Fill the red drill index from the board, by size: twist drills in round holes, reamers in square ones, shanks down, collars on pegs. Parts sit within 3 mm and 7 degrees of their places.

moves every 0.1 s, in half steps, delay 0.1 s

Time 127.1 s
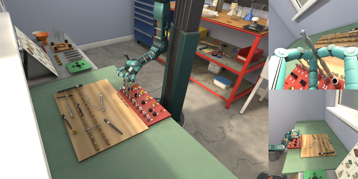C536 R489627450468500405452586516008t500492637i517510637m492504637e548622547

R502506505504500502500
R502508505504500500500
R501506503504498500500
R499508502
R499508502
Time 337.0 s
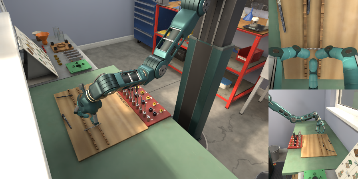C536 R453643390488597520599512506016t500483636i513508636m487508636e525596425

R499524499
R499546499
R500554500
R500546500
R500538500
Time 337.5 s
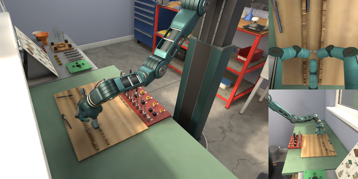C536 R453651390487597520599512506017t500483636i515508636m486508636e525596425

R500530500
R500520500
R500514500
hold
R500502500
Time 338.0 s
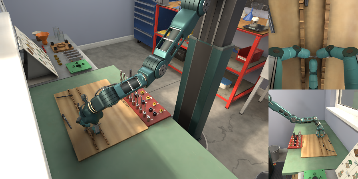C536 R453658390487597520599512506017t500483636i515508636m486508636e525596425

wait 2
Rt500505500i496498500m504498500
hold
Rt500505500i496498500
Rt500504500i496498500m504498500
Rt500504500i496498500m504498500
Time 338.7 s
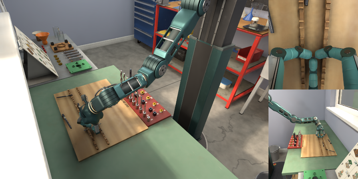C536 R453659390487597520599512506009t500488636i511507636m489506636e525596425

Rt500504500i496498500m500500501
Rt500505500i495497500
Rt500505499i495497499m500500499
Rt500503497i496498496m505497496
Ri496498495m506496496
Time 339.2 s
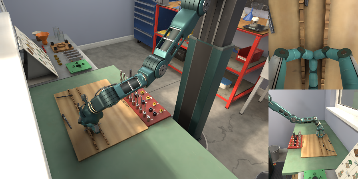C536 R453658390487597520599512506003t500492638i507504638m489506637e525596425

Rt500504496i494497495m508496496
Rt500505497m508495496
Ri493496495m509495496
R500502500t500506496i492495494m510494495
Rt500507495m510494494
R500486500i491495492m511494493
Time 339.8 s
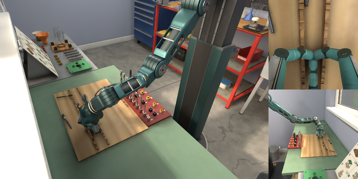C536 R453658390487597520599512506003t500492637i507504637m489506637e525596425

R500458500t500508494i490494491m512493492
R499450499487512498500
R497466497468534492500t500509493i489494490m513492491
R492490497449554488500i488493490
R483502494438568487500i488493489m514492490
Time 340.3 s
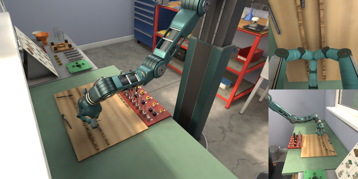C536 R453651389493600506599508488003t500493637i507504637m489506637e524597427

R478506494435576484500t500509492i488493489m515491489
R470500498434580483500t500510492i487493488m516491489
R463492505435582484500
R454486513440584483500
R447482523441584482500t500510491i487492487m517490487
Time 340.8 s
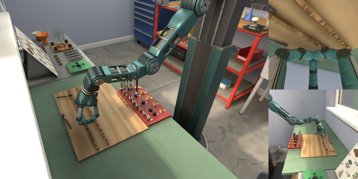C536 R445650387490588453566470431001t500493637i506504637m489506637e519598436

R441478534442586480500t500510492i487493488m516491488
R441480545445588480500
R441480557448588478500t500511490i486492486m518490486
R443482571450588476500t500512489i484491484m519489484
R446486582452590474500t500513488i483490483m520488483
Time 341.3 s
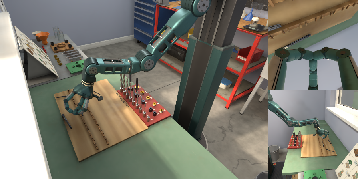C536 R429644398456562435496426433001t500493637i506504637m489506637e515599446

R454492591454590472500
R460496600454590469500
R471504605457588467500
R482510609457588464500
R493516609457588461500
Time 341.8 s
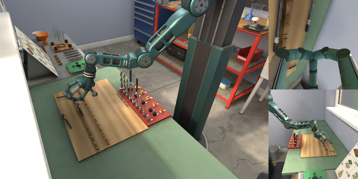C536 R417643425427556461440420496001t500493637i506503637m489506637e513601457

R506520608457588458500
R520524605459586454500
R533526598460582452500
R545526590460582450500
R556526582459580445500
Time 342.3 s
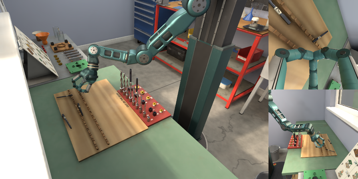C536 R422649453437577492442460571001t500493637i506503637m489506637e514602468

R562524568459574445500
R565520554462566448500
R559516538468554455500t500512490i484491485m519489485
R545512524477538464500i485491486m518490486
R528510512485524476500t500510492i488493488m516491488
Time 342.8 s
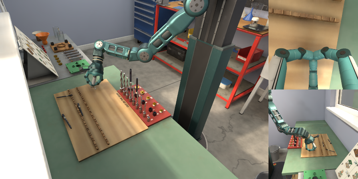C536 R439655468473596490488507599001t500493637i506503637m489506637e517604478

R511506506
hold
hold
hold
R499510499
R500522500
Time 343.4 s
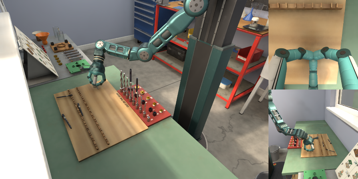C536 R441656469479597487496512599001t500493637i506503637m489506637e517604480

R500524500500502500500
R500518500
hold
Rt500510491i487492487m517490487
Rt500512490i485491485m518489485
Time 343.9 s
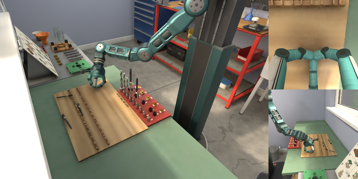C536 R441660469479597488497512599001t500493637i506503637m489506637e517604480

Rt500513489i484490484m520489484
R500500500t500514488i483490482m521488482
hold
Rm521488483
hold
R500502500i483490483
R500504500t500510490i487492486m517490486
R500506500t500501496i496498494m508496494
Rt500492500i506503499m499500499
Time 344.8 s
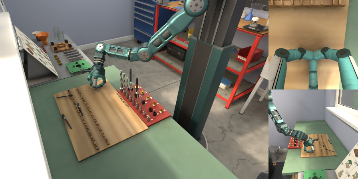C536 R441660469479597488497512599001t500493637i506503637m489506637e517604480

Rt500490500i508505500m497502500
Rt500491501i509505501
Ri505503501m496502502
Rt500499500i502501500m496502502
Rt500502500i499499500m496502503
